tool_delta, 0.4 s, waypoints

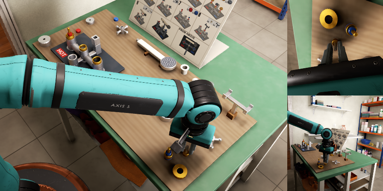R 133 743 404, 0 100 0, -93 0 38, 15. Camera 790, 1 78 63, 100 -1 0

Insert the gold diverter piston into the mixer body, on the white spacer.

R499501490501501500485
